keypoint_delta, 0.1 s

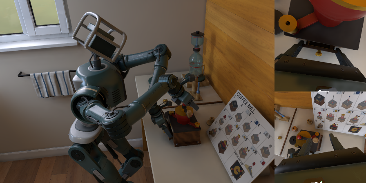R 215 649 981, 57 77 30, 47 -1 -88, 60. L 118 881 1099, 46 89 4, 9 1 -100, 106. Base. Camera 933, -3 50 87, 100 6 0

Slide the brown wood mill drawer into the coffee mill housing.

R500500500 L500500500500500496500500505 B500500500
